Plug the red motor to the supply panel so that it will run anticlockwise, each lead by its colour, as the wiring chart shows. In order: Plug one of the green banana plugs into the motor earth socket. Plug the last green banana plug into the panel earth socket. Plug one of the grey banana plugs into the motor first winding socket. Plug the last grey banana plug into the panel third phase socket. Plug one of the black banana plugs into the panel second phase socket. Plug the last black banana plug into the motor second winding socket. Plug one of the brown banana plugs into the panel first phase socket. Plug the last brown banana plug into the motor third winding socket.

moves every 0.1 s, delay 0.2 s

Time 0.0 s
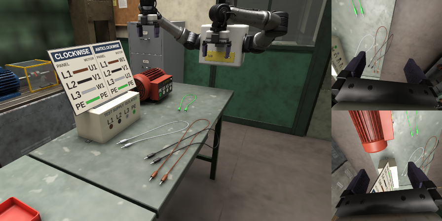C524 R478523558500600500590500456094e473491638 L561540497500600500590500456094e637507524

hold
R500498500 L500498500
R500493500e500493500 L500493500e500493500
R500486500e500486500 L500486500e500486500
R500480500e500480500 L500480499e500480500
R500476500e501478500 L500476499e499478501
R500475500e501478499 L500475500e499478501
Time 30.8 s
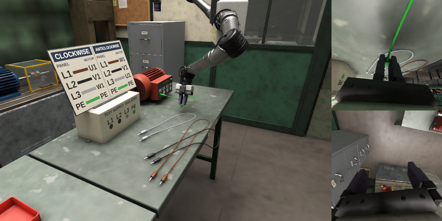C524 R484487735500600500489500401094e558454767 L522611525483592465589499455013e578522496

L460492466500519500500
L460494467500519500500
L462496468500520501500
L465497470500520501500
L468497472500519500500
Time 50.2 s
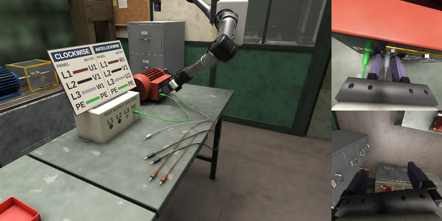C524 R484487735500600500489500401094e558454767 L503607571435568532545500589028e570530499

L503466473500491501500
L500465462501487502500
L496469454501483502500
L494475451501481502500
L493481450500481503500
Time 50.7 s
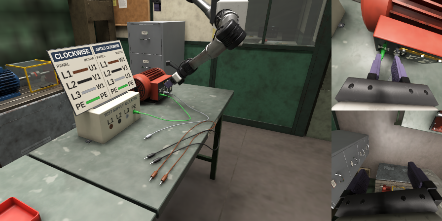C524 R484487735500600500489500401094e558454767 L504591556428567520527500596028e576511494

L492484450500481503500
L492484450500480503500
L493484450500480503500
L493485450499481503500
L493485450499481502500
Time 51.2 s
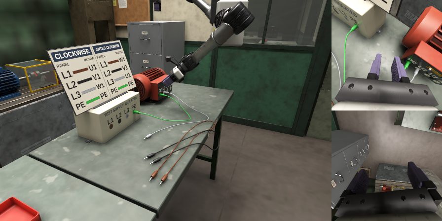C524 R484487735500600500489500401094e558454767 L500582529423563493491500600028e581497493

L493484449499480502500
L494484450499480503500
L494485450499480503500
L494485450499480502500
L494484450498481502500e503498500
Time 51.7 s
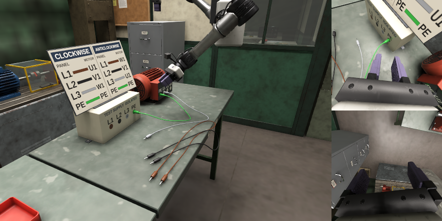C524 R484487735500600500489500401094e558454767 L496574502427559465457500590028e584490494

L495485452498481502500e504501499
L496486454498481502500
L496488460498484502500
L497490469498487501500
L498494481499492501500
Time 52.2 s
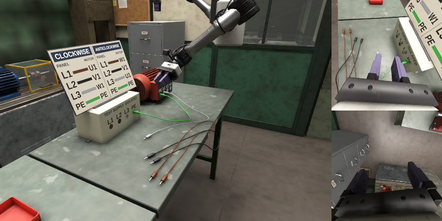C524 R484487735500600500489500401094e558454767 L494566477441555441429500571028e584490494

L500498492
hold
hold
hold
R500502500 L499502501
R500506500e500507500 L500506500e500506500
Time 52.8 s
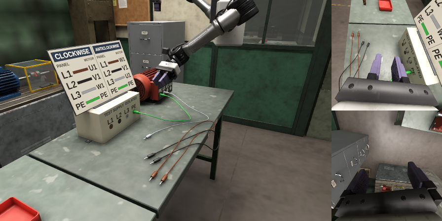C524 R484487735500600500489500401094e558454767 L493565472445554436424500565028e584491494

R500512500e500513499 L500512500e500512500
R500518500e500519499 L500518500e500518500
R500522500e500522500 L500522500e500522500
R500527500e500525502 L500527500e499526500
R500527500e500524502 L500527500e499525500
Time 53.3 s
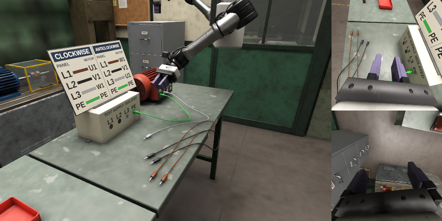C524 R484493735500600500489500401094e558462767 L493571472445554436424500565028e583498494

R500523500e500522501 L500523500e499522500
R500521500e500521500 L500521500e500521500
R500521500e500521500 L500521500e500521500
R500520500e500520500 L500520501e500520500
R500518500e500519499 L500518501e500519500
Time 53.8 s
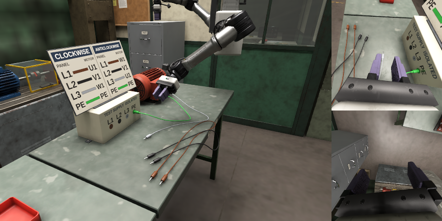C524 R484506735500600500489500401094e558474767 L493584472445554436424500565028e583510494

R500520500e500521500 L500520500e500521500
R500522500e500522500 L500522499e500522500
R500521500e500521500 L500521500e500521500
R500521500e500520500 L500521500e500521500
R500519500e500520500 L500519500e500519500
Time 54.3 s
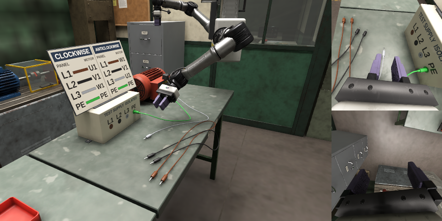C524 R484517735500600500489500401094e558485767 L493595472445554436424500565028e583521494

R500520500e500520500 L500519500e500520500
R500519500e500520500 L500519500e500520500
R500518500e500519499 L500518500e500519500
R500514500e500518498 L500514500e502516500
R500508500e500511498 L500508500e501510500
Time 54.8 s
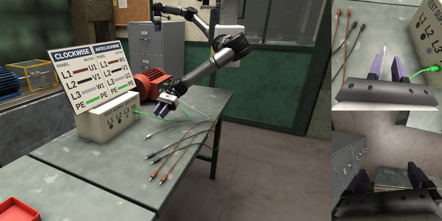C524 R484527735500600500489500401094e558495767 L493605472445554436424500565028e583532494

hold
hold
L500501500
hold
hold
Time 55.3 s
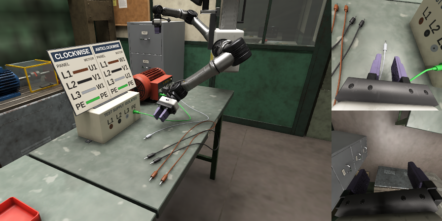C524 R484530735500600500489500401094e558498767 L493608472445554436424500565028e584534494

L496503495
L492506489500499500500
L487509484
L484511480500499499500
L483513479500499500500
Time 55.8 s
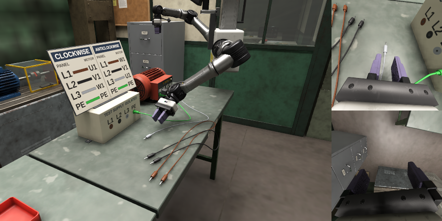C524 R484530735500600500489500401094e558498767 L490610468446554436424500565028e582538494

L484515479500498500500
L487518483
L491519489
L495516494
L498512497
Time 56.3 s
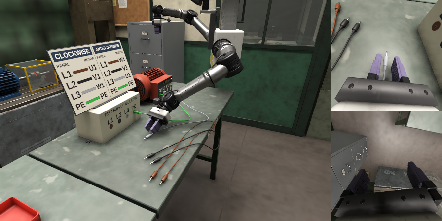C524 R484530735500600500489500401094e558498767 L483619458447555435422501563028e576550494

hold
hold
L500502500500500500472
hold
hold
hold
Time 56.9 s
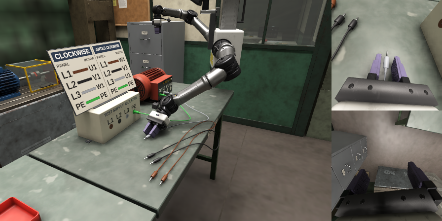C524 R484530735500600500489500401094e558498767 L482622458447554435422500563028e575552494

hold
hold
hold
hold
hold
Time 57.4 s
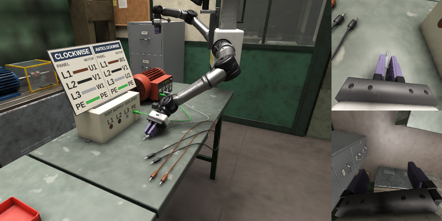C524 R484530735500600500489500401094e558498767 L482622458447554435423500563013e575553494

hold
L501493500
L500482500500502499500
L497471502500507500500
L495467504500512500500
L495473506500515500500
L494482507500518500500
L494490508501519500500
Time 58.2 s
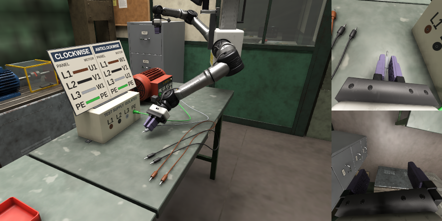C524 R484530735500600500489500401094e558498767 L481610459440555442431501572013e579542494

L494493508501518500500
L494495508500518500500
L494496508500518501500
L495497508500518501500
L495497508500518500500
